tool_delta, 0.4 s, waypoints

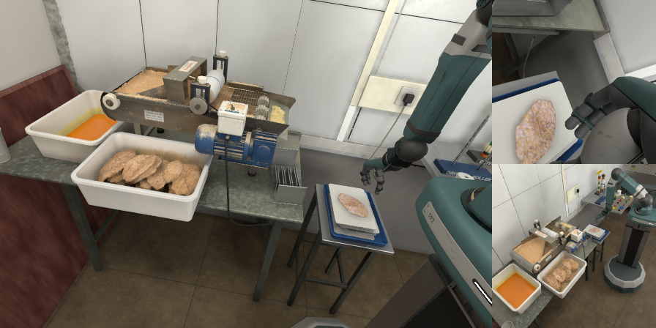R 514 574 698, 27 96 -9, -23 15 96, 40, tips 15 19 125, 21 74 125, 4 74 126. Base. Camera 1465, 7 60 79, 99 -12 0

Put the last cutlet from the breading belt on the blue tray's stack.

R501486456520496469500t500500500i500500500m500500500 B500500500
